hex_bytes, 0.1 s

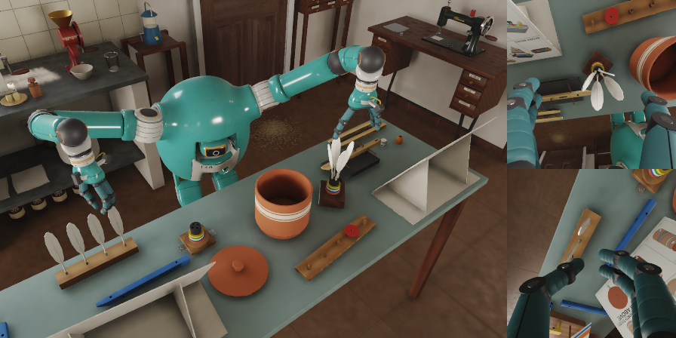R -431 794 784, 11 98 -14, 91 -16 -38, 18, tips 0 -18 145, 12 17 147, -12 17 147. L 327 689 1019, 0 100 1, -92 0 -40, 126, tips 0 75 145, 12 -74 147, -12 -74 147. Base. Camera 1007, 0 64 77, 100 0 0

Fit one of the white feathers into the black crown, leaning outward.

7477447C57DE7EF96DDAD800800800800800800800800800800800800800800800000800800800800800800800800800800800800
